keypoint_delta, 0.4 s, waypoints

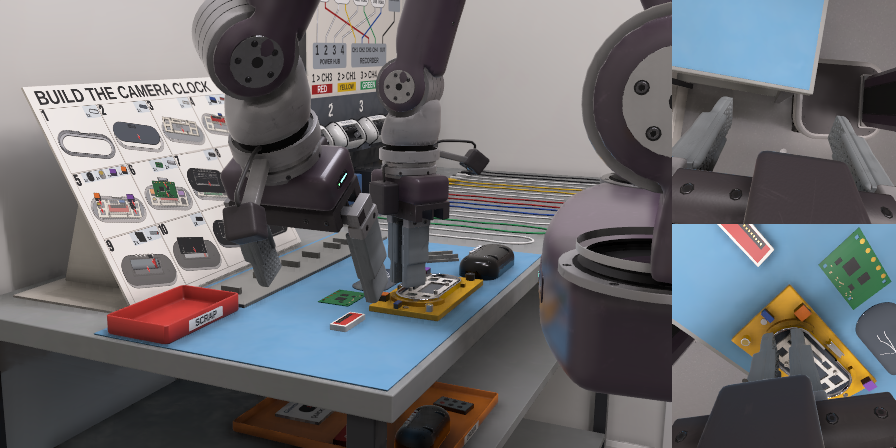R 86 264 986, 0 100 0, -51 0 86, 14. L -15 189 708, 22 87 45, 89 1 -45, 94. Base. Camera 1089, 0 20 98, 100 0 0

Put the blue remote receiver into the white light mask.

R487502474511500514485499487 L500500500 B500500500
